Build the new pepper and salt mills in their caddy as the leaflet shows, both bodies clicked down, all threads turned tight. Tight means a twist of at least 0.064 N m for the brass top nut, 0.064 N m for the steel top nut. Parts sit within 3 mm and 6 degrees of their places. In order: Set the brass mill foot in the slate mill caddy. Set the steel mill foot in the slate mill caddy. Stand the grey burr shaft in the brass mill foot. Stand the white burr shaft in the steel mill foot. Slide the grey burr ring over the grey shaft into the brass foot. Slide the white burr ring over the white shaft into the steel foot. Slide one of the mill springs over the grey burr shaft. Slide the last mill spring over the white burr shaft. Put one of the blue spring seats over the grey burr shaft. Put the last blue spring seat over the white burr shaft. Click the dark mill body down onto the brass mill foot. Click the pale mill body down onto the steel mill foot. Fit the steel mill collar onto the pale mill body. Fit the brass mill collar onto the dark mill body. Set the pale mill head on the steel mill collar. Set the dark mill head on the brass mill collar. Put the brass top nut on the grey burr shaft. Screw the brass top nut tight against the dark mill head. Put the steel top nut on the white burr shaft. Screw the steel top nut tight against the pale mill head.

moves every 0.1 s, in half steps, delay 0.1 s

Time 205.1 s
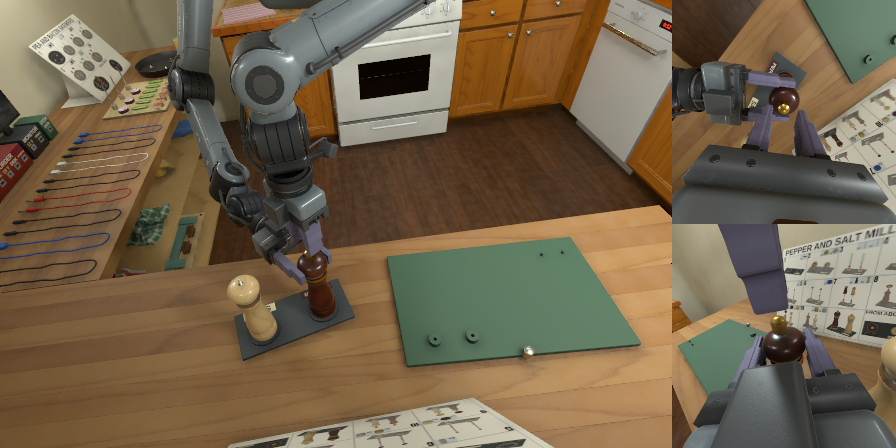C545 R477630354568508428427500431055e402593470 L475616357500600500566500425033e539519379

L500534500
L499538502
L499530502
L500516500
L500506500
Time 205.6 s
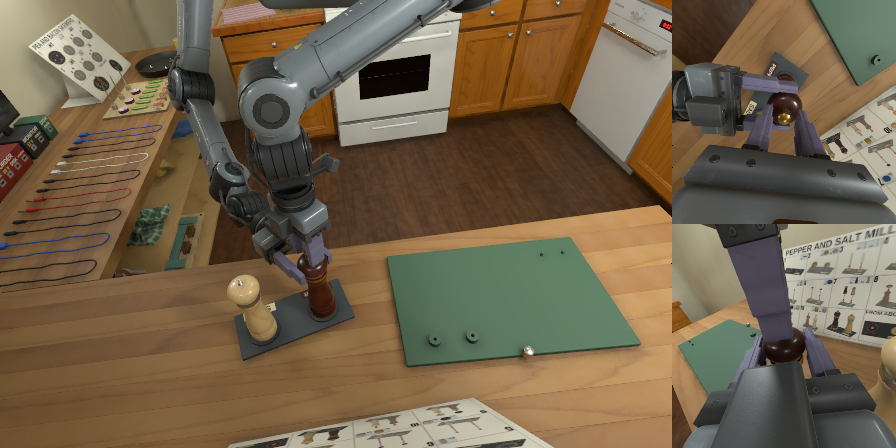C545 R477630354568508427427500431055e402593470 L475624357500600500566500425033e538524379

hold
L500500500500500500467
hold
hold
hold
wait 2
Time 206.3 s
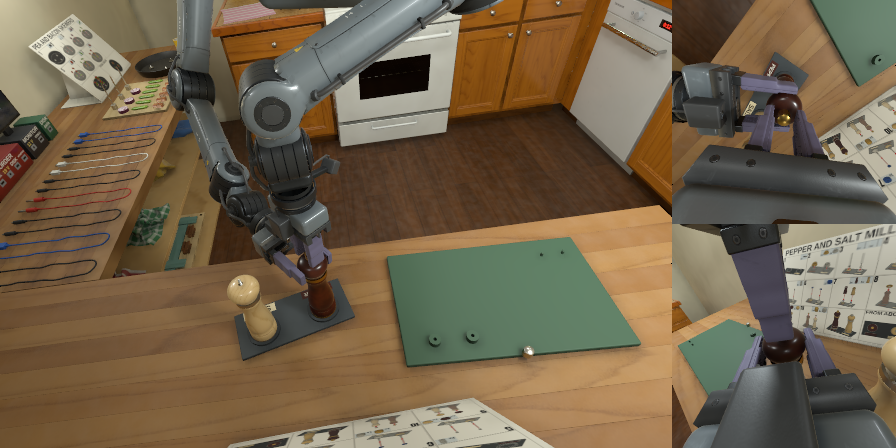C545 R477630354568508427427500431055e402593470 L475624357500600500566500425022e538524379

hold
hold
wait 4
L500500500500548500500e493482499
L500500500500598500500
L500500500500614500500
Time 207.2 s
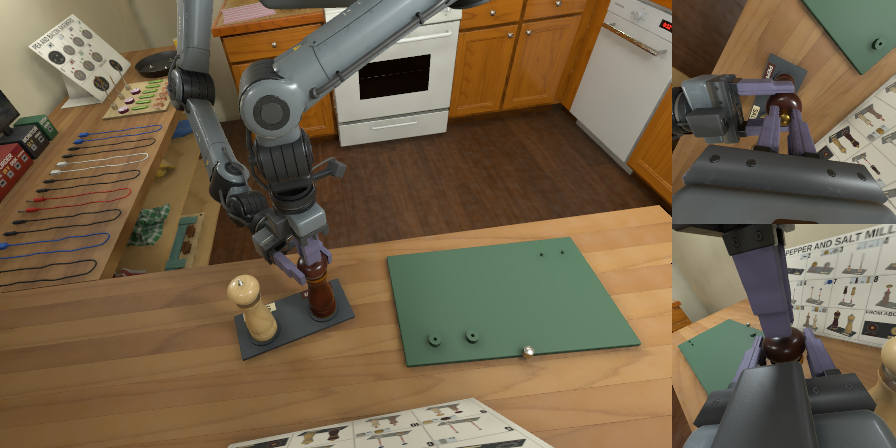C545 R477630354568509428427500431055e402593470 L475624357500600500535500406017e536521379

L500500500500614500500e487468500
L500500500500614500500
L500500500500616500500
L500500500499616502500
L500500500499614502500
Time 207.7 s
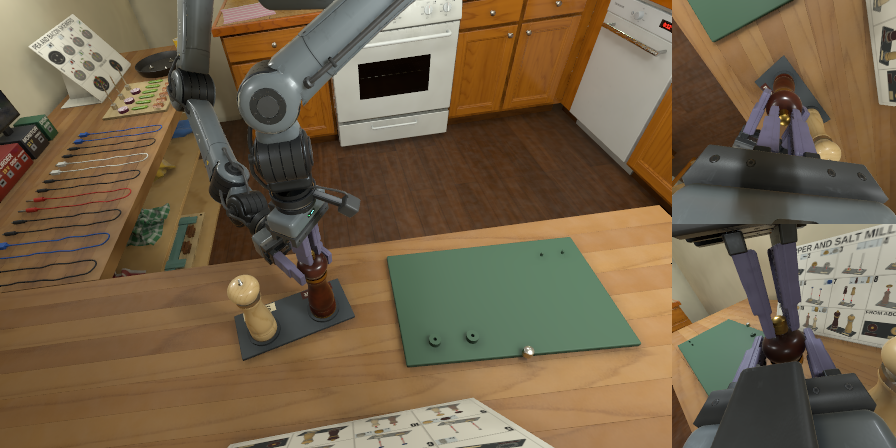C545 R477630354568509427427500431055e402594470 L475624357500600501440500420017e533514380

L500500500498614499500e497492500
L500500500498616499500e497502500
L498502499500616500500e500498500
L498502499500616500500e500502500
L500502500499616502500e503502500
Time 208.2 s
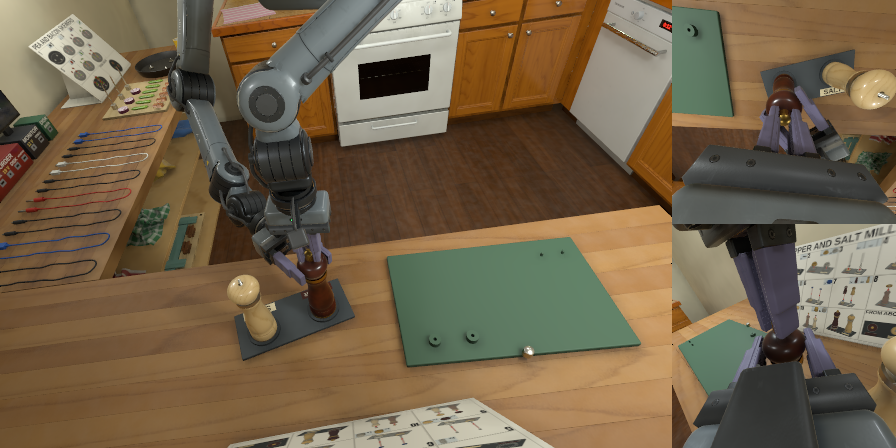C545 R477630354568509427427500431055e401594470 L475624357500600500404500528017e532512380

L500502500499614502500e503500500
L498502499500614500500e497498500
L498502499500616500500e497502500
L498502499499616502500e507506498
L497502500499616502500e500502500
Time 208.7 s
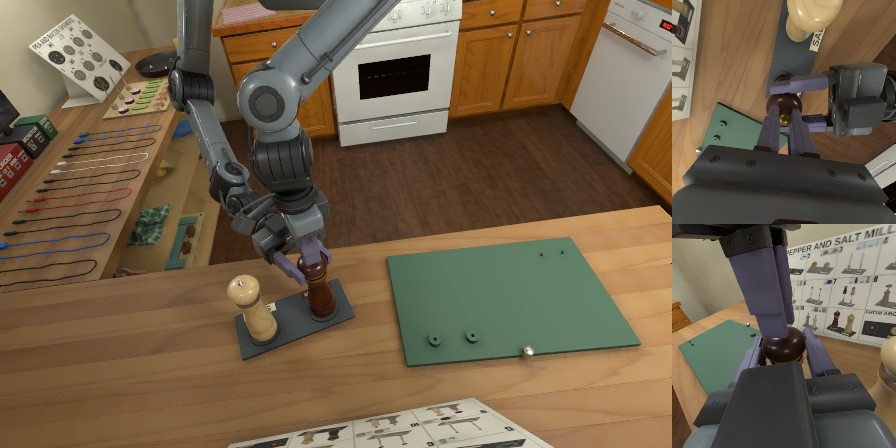C545 R477630354568508427427500432055e401594470 L475624357500600500471500596017e531512380

L497502500500616500500e500498500
L497502500500616500500e500502500
L499502502500614500500
L499502502500614500510
L499502502500616500500
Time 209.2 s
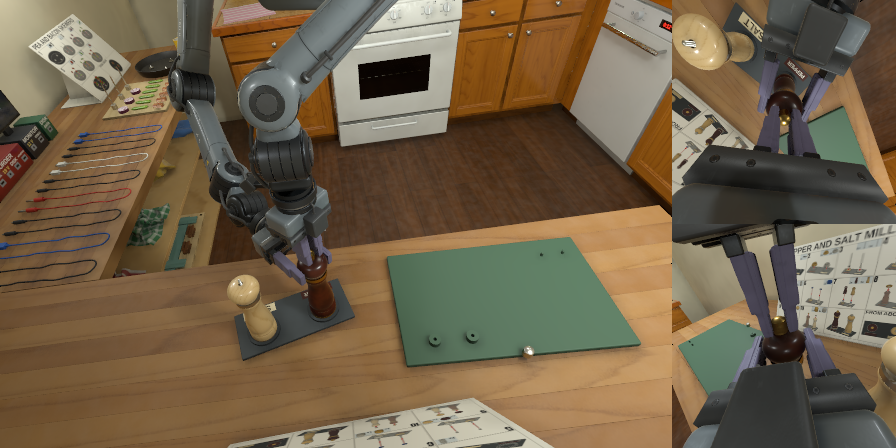C545 R477630354568508427427500431055e401594470 L475624357500600500572500570017e531511380

L499502502500608500500
L499502502500566500500
L500500500500522500500
hold
L500500500500500500500
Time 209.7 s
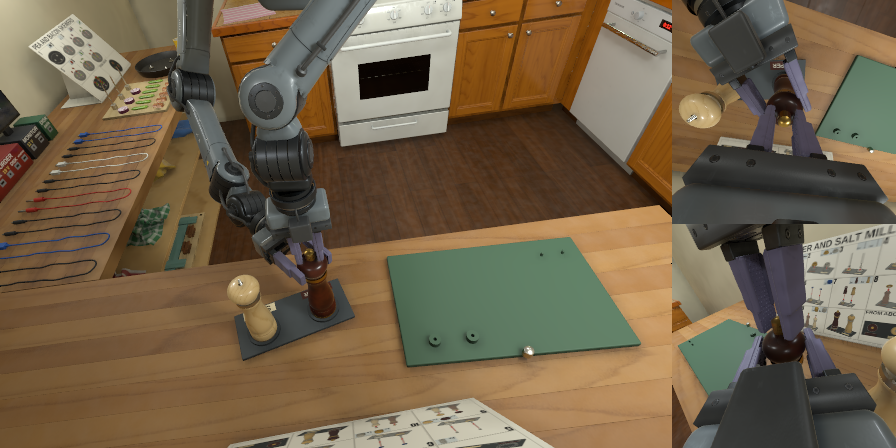C545 R477630354568508427427500431055e401594470 L475624357500600500599500514027e527505382

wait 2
L500500500500452500500
L500500500500404500500
L500500500500390500500e536546488
L500500500500388500500
L503500500500388500500
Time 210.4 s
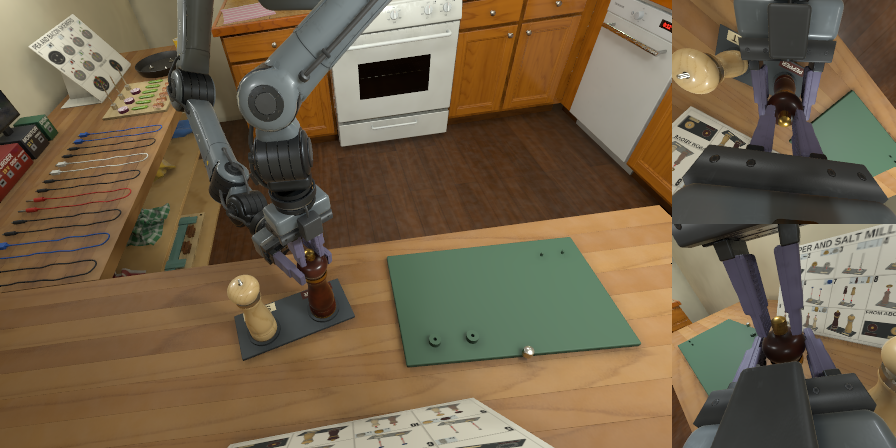C545 R477630354568508427427500431055e401594470 L474624357500600500576500565027e531511380

L500500500500388500500
L500500500500388500500
L500500500500388500500
L500502500500388500500e508522499
L500502500500390500500
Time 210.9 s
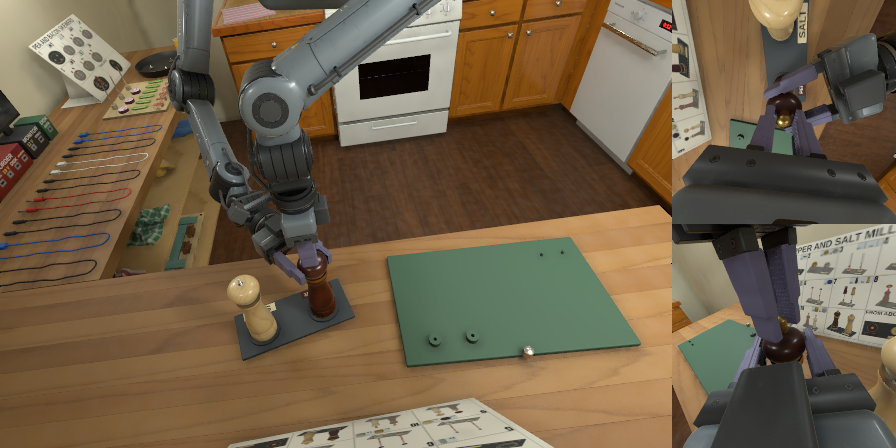C545 R477630354568508427427500431055e402594470 L475624357500600500479500598027e536521379

L500500500500390500500
L500500500500388500500
L499500502500388500500
L499500502500388500500
L500500500500388500500e500508500
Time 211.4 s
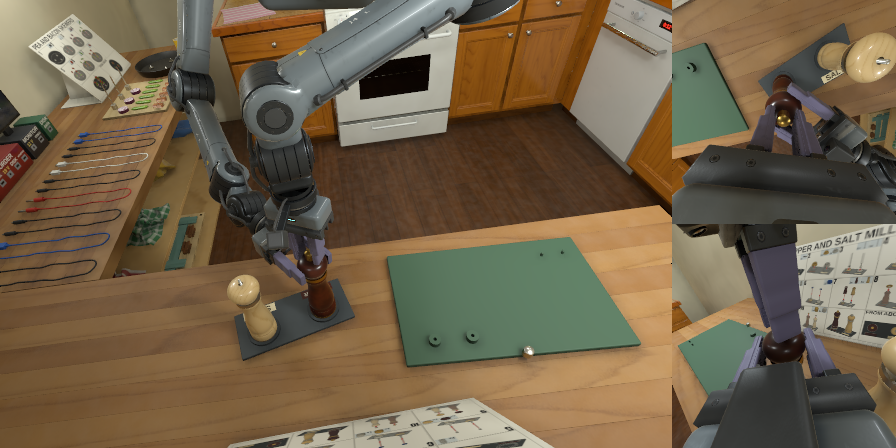C545 R477630354568508427427500431055e401594470 L475624357500600500404500529027e539528379

L501502498500388500500e494492498
L498500499500388500500
L500500500500388500500e500502500
L502500501500388500500e498494499
L500498500500388500500e500496500
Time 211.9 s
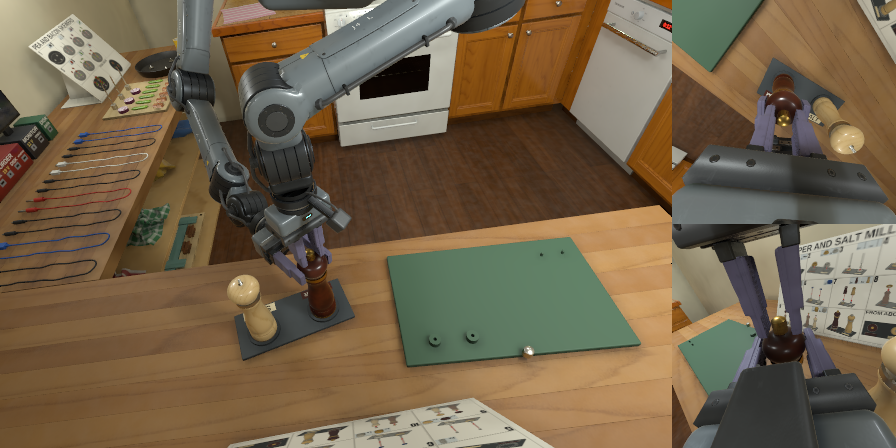C545 R477630354568508427427500431055e401594470 L475624357500600500429500430027e539529379

L502502501501388498500e499502502
L500500500500388500500e502502501
L497500500500388500500e497496500
L500500500500388500473e500500500
L500500500500388500500e500500500
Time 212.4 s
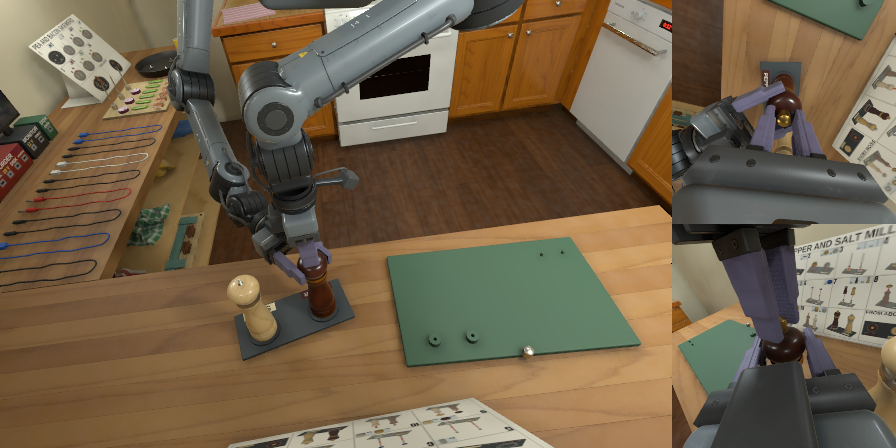C545 R477630354568508427427500431055e402594470 L475624357500600500528500404027e539529379

L502500501502396501500e503502500
L500500500500436500500
L500502500500478500500
hold
hold
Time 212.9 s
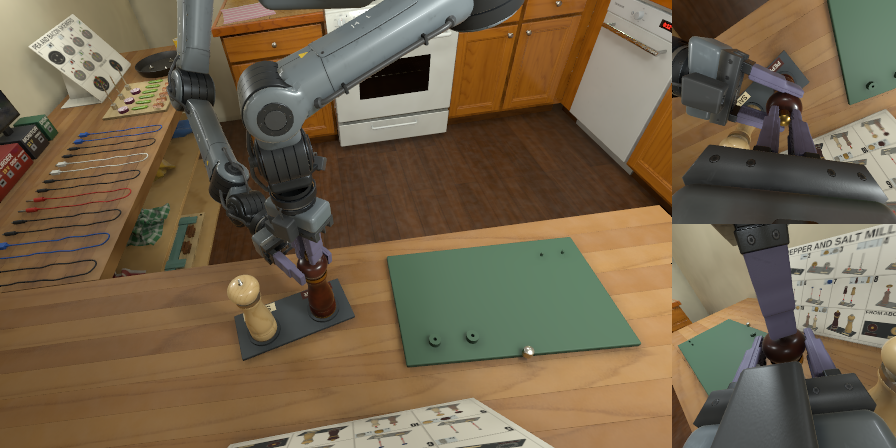C545 R477630354568508428427500431055e402594470 L475624357500600500584500446017e539529379

hold
hold
L500502500500548500500
L500502500500594500500
L499502502500610500500e493472499
L499502502500612500500
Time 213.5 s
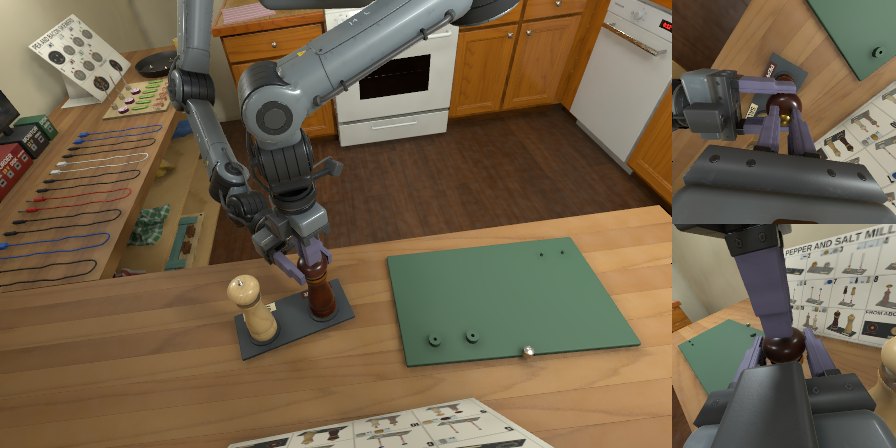C545 R477630354568509427427500431055e402594470 L475624357500600500542500409017e538526379

L500502500500612500500
L500502500499612502500e491470498
L500500500499612502500
L500500500500610500500
L500500500498610499500
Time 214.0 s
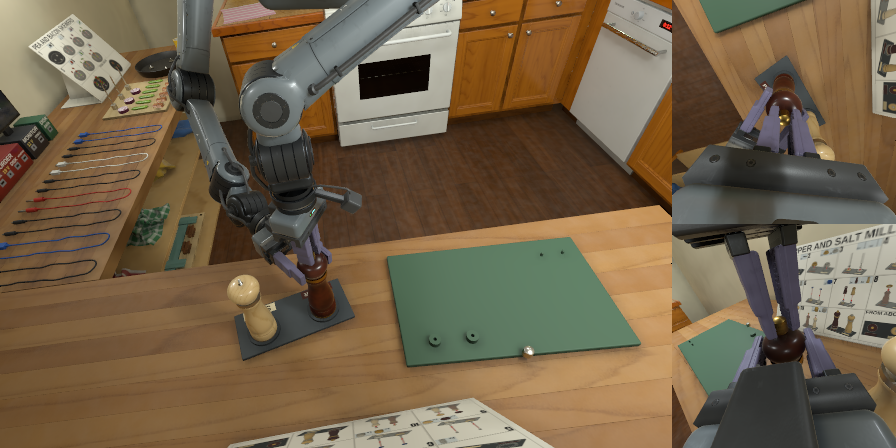C545 R477630354568509427427500431055e402594470 L475624357500600501441501419017e535518379

L500500500497612500500e485466503
L500500500499610502500
L500500500500610500500e490486502
L500500500500610500500e500502500
L498500499500612500500e504504498
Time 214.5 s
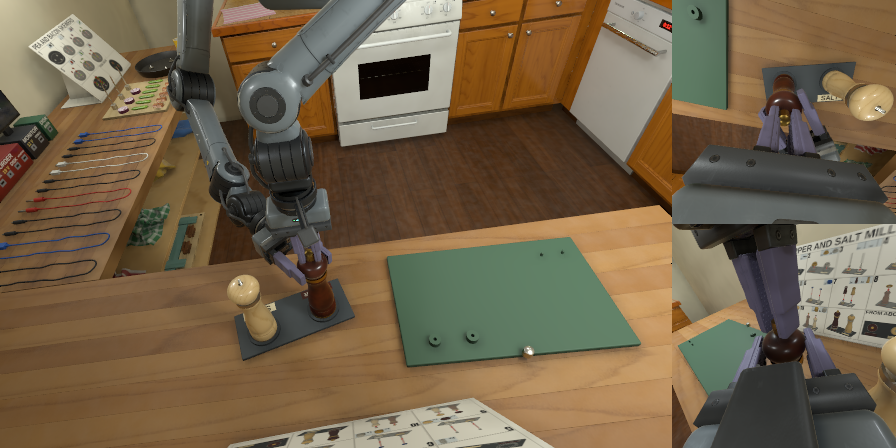C545 R477630354568508427427500431055e402594470 L475624357500600500401500512017e532513380

L498500499500612500500e497500500
L498500499499610502500e503498500
L500500500499610502500e506502499
L500500500500612500500e500500500
L497500500500612500500e497498500
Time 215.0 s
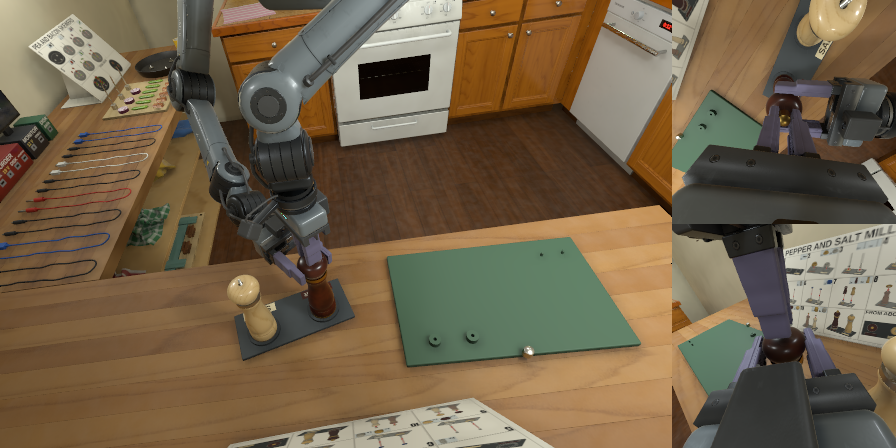C545 R477630354568508427427500432055e401594470 L475624357500600500462500593017e532513380

L498500499500610500500e497500500
L500500500500610500500e500500500
L500500500500612500500e503496500
L499500502500612500500e500500500
L497500500500610500510
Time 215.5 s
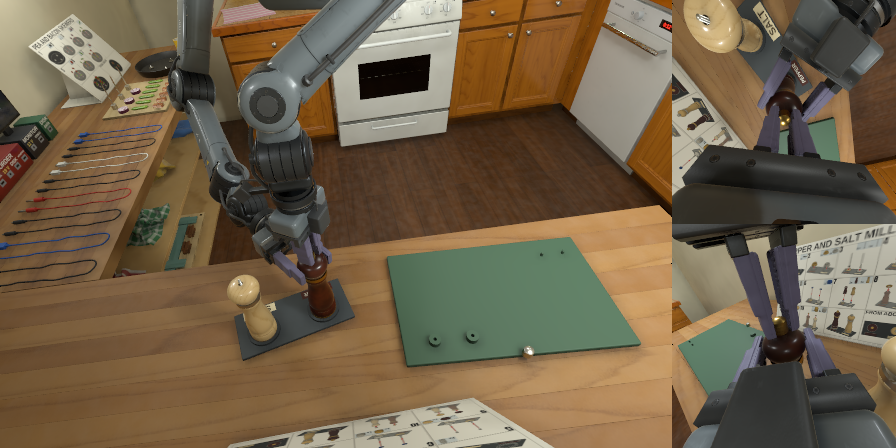C545 R477630354568509427427500431055e401594470 L475624357500600500562500578017e532513380

L498500499500610500500
L500500500502604501500
L500500500502564501500
L500500500499522502500
hold
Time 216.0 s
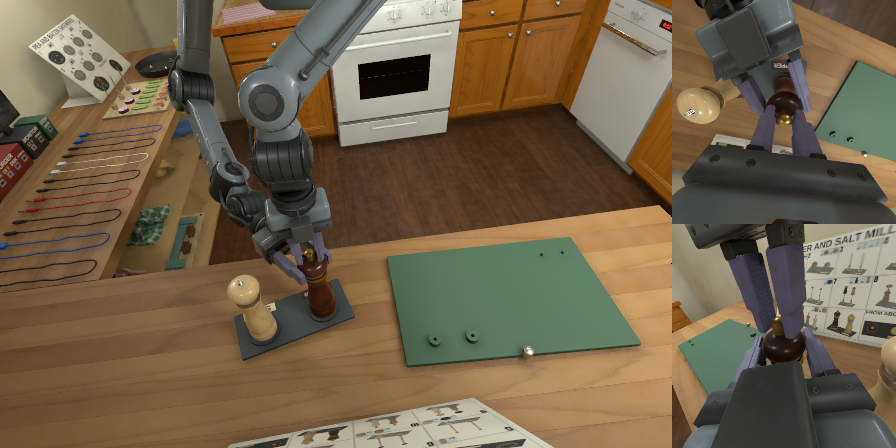C545 R477630354568509427427500431055e401594470 L475624357500600500598500519027e529508381

hold
hold
hold
L500500500501452498500
L500500500501404498500
L501500498500390500500
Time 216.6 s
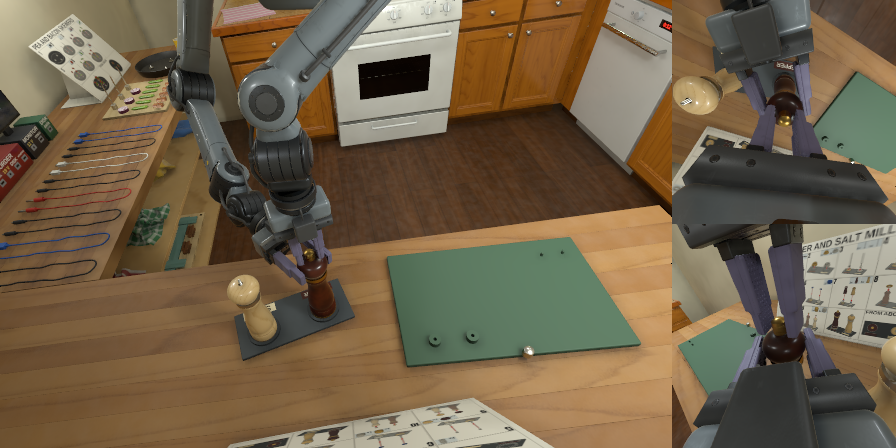C545 R477630354568508428427500431055e401594470 L474624357500600500585500552027e531511380

L501500498500388500500
L500500500500388500500
L500500500500388500500
L500500500500388500500
L500502500500390500500
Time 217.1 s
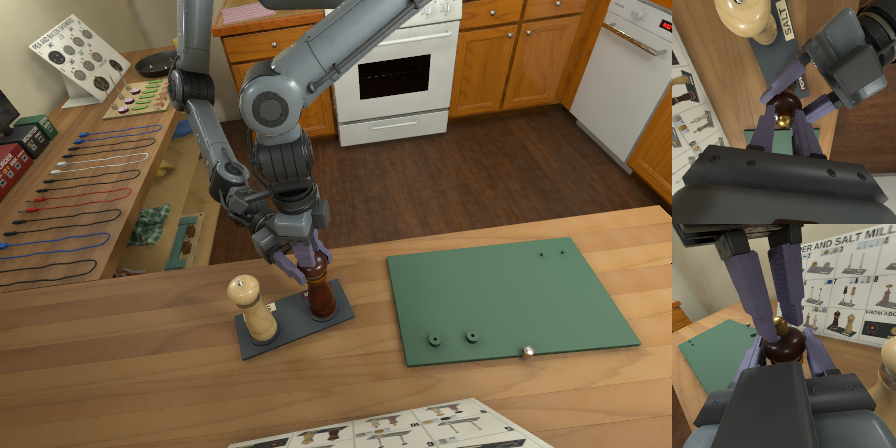C545 R477630354568509427427500431055e401594470 L475624357500600500506500600027e535518379

L499502502500390500500
L500500500501388498500
L501500498501388498500
L500500500500388500500
L500500503498388499500
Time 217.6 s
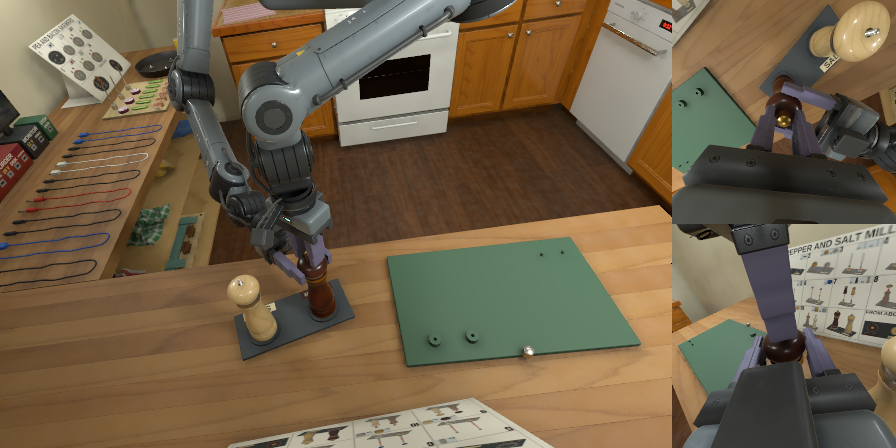C545 R477630354568508428427500431055e402594470 L475624357500600500410499544027e539528379

L500500500500388500500e498504499
L500500500500388500500e500496500
L500498500500388500500e498496499
L500502500500388500500e500502500
L500500500500388500500e500500500
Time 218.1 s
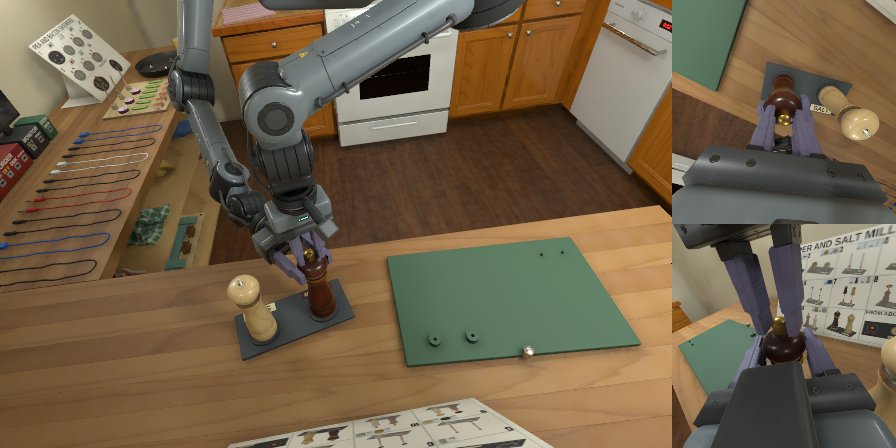C545 R477630354568508427427500431055e401594470 L475624357500600500413500451027e539529379

L500500500500388500500e496498499
L500500500500388500500e500498500
L500500500500388500500e500502500
L500500500500388500500e502502501
L499500502500388500500e496496499
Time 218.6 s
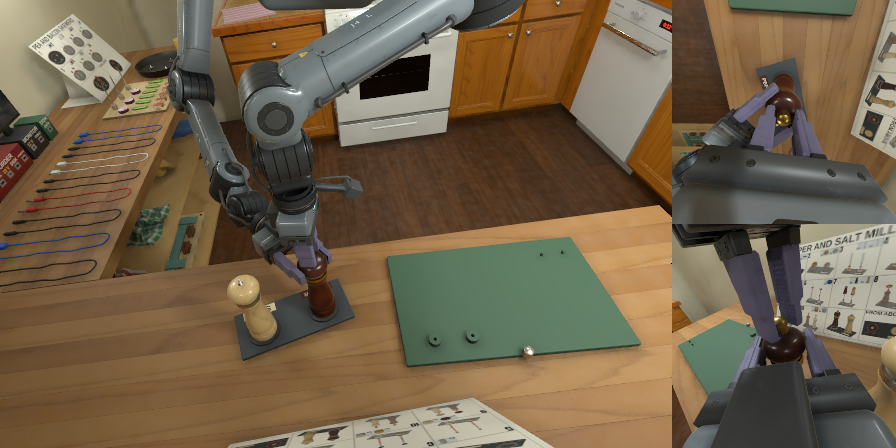C545 R477630354568508427427500431055e401594470 L475624357500600500501500400027e539529379

L500500500502388501473e498500499
L500500500502388501500e498502499
L502502501500396500500e500502500
L500500500500436500500
L500500500500478500500
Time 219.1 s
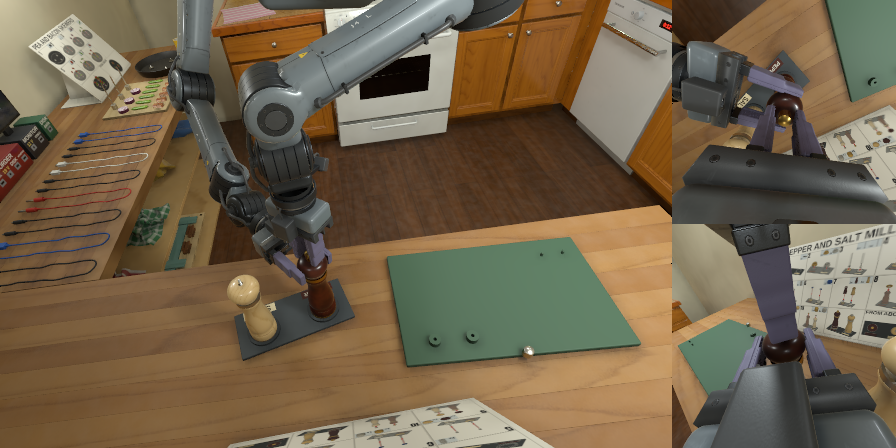C545 R477630354568508427427500431055e402594470 L475624357500600500584500446020e539529379

hold
hold
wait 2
L500500500500548500500
L500500500500594500500
L500500500500610500500e490472497
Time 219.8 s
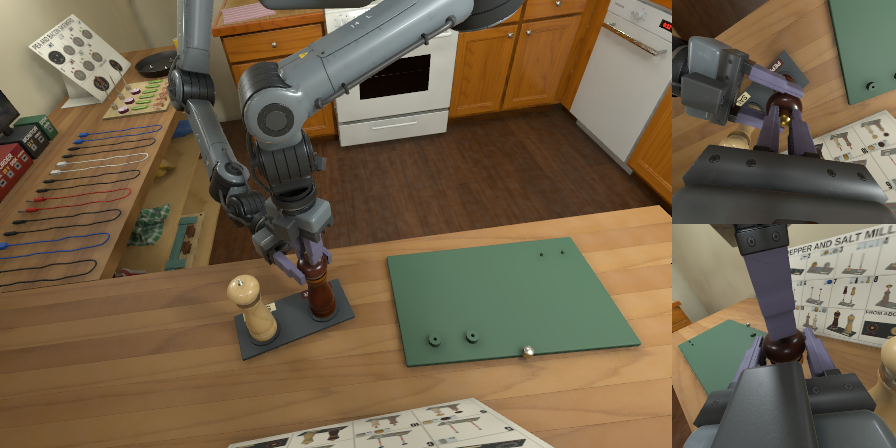C545 R477630354568508427427500431055e402594470 L475624357500600500578500438017e539529379

L500500500500610500500
L499500502500610500500
L499500502500612500500
L500500500500612500500e487470500
L500500500499610502500
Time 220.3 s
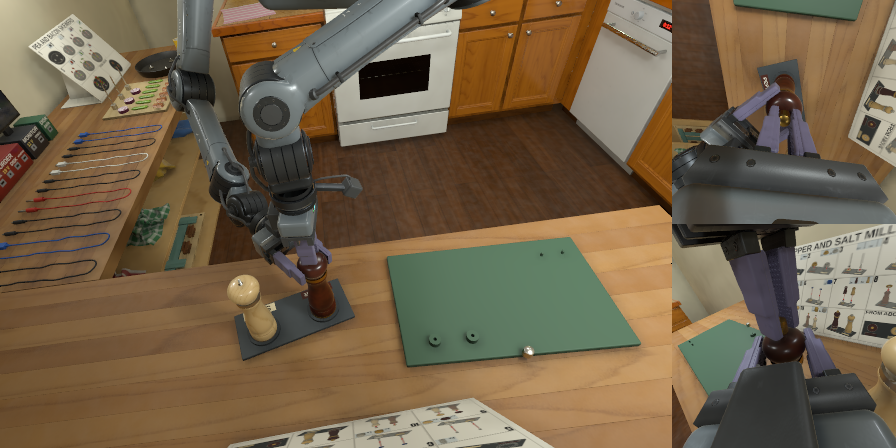C545 R477630354568508427427500431055e401594470 L475624357500600500474500403017e536520379

L500500500499610502500e489466501
L500500500500612500500
L498500499500612500500
L500500500499610502500e496486502
L500500500499610502500e506500499
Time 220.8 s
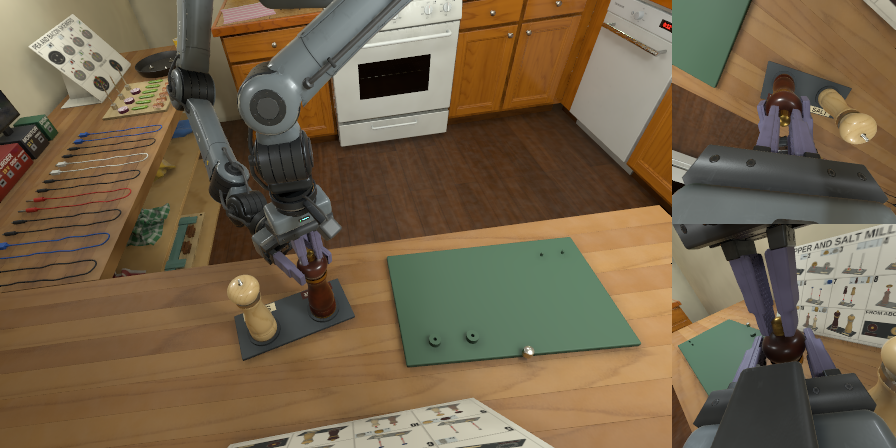C545 R477630354568508427427500431055e402593470 L475624357500600501406500466017e532513380

L500500500500610500500e500504500
L498500499500612500500e497498500
L500500500499612502500e503500500
L500500500499610502500e503502500
L500500500500610500500e500500500
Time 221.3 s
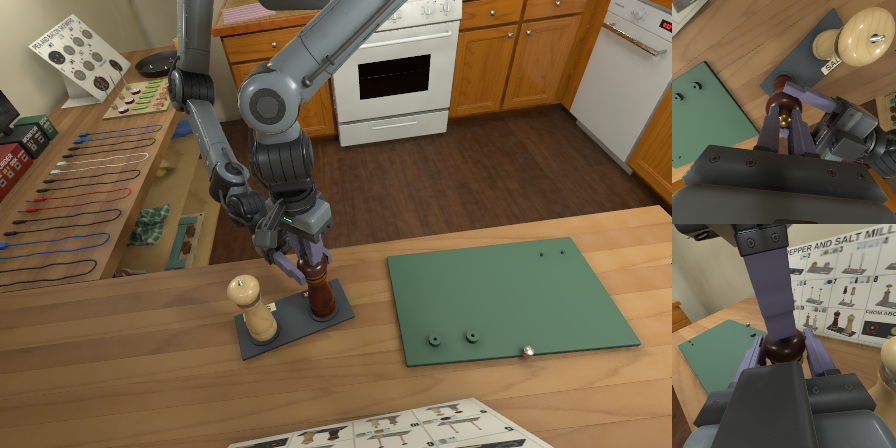C545 R477630354568508427427500431055e402594470 L475624357500600500431500573017e532513380

L498500499500612500500e500496500
L500500500500612500500e500502500
L500500500500610500500e500502500
L500500500500610500500e500498500
L500500500500612500500e500500500
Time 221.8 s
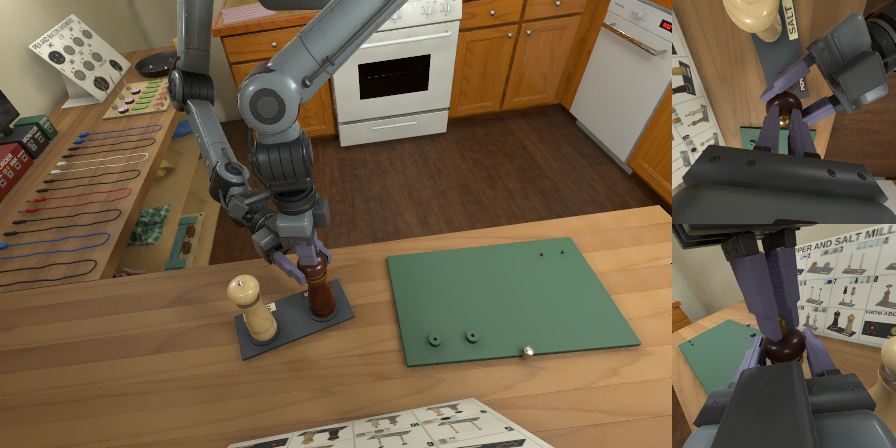C545 R477630354568508427427500431055e401594470 L475624357500600500519500598017e532513380

L500500500500612500510
L500500500500610500509
L500500500500604500500
L500500500500564500500
L500500500500522500500
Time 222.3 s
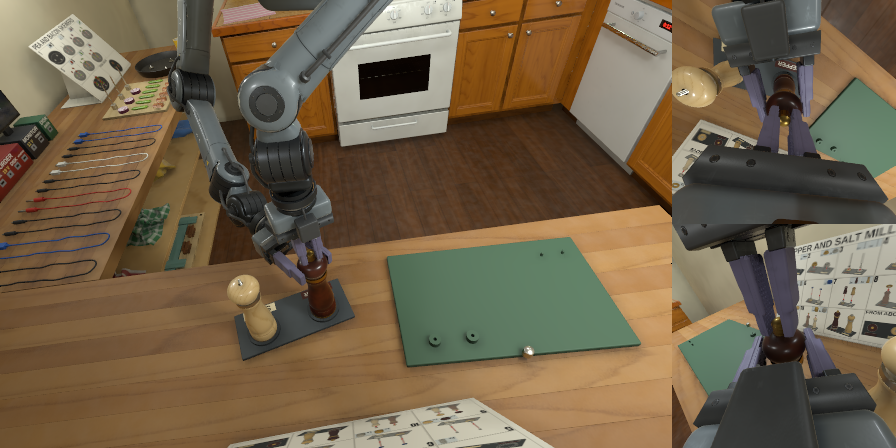C545 R477630354568508427427500431055e401594470 L475624357500600500596500527025e529508381

hold
hold
hold
hold
L500500500500452500500
L499500502500404500500
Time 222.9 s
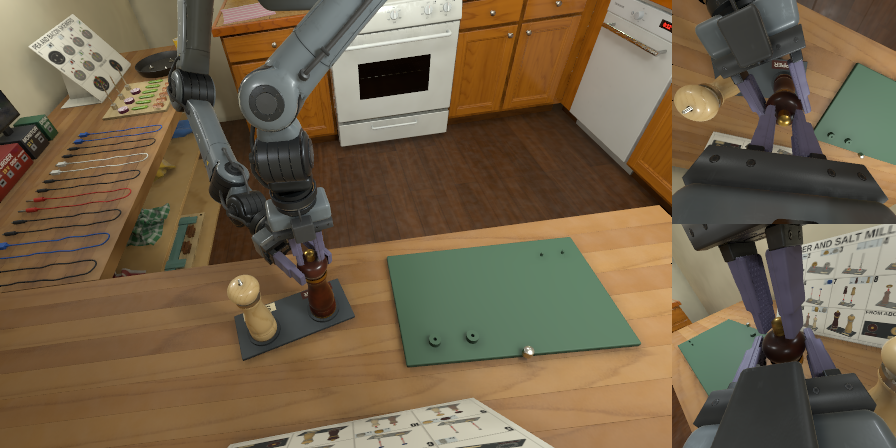C545 R477630354568508427427500431055e401594470 L475624357500600500596500528026e529508381

L500500500500388500500
L500500500500388500500
L500500500500390500500
L500500500500388500500
L500500500500388500500
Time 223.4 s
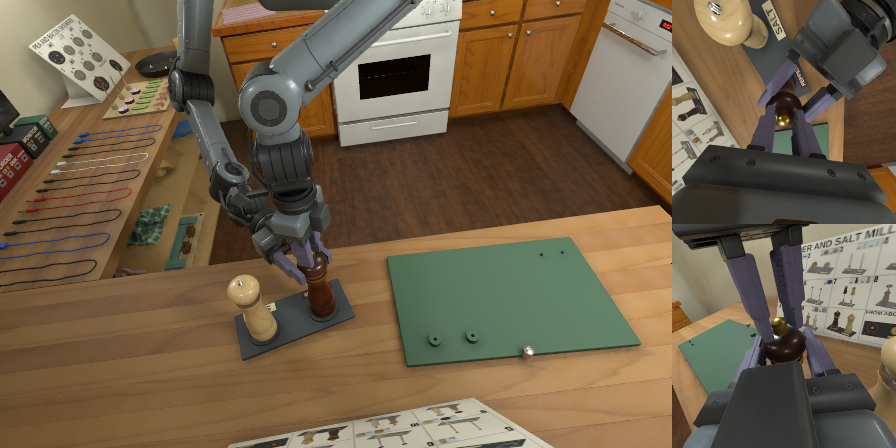C545 R477630354568508427427500431055e401594470 L475624357500600500523500597026e534516379

L500502500500388500500
L500502500500388500500
L500500500500388500500
L500500500500388500500
L500500500500388500500
